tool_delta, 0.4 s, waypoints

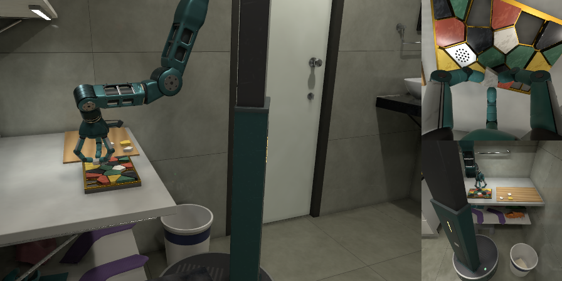R -384 412 1097, 0 100 0, 13 1 -99, 27, tips 0 -24 137, 18 11 136, -18 10 136. Base. Camera 470, 0 29 96, 100 -1 0

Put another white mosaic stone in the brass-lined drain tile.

R496575508499501508485t500506496i493496496m506496496 B500500500
